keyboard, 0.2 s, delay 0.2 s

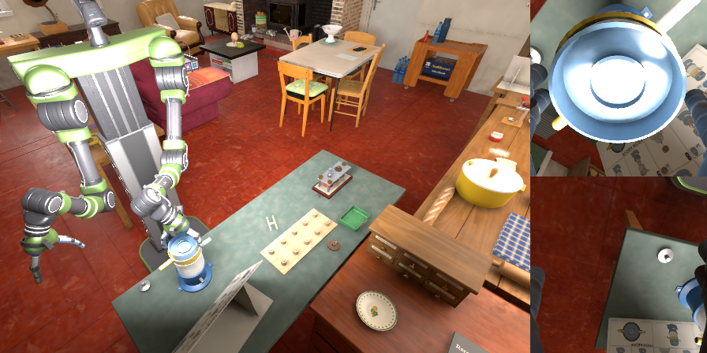R -718 809 512, 0 100 0, 44 0 90, 126, tips 0 -75 145, 12 74 147, -12 74 146. L -335 868 615, -1 100 0, 100 1 -5, 117, tips 0 68 146, 12 -67 147, -12 -66 147. Base. Camera 1875, -2 66 75, 100 3 0

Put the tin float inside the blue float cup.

R> x1 L> a7 r26 s2 e4 x1 thumb 0 -4 0 index 0 4 0 middle 0 2 0
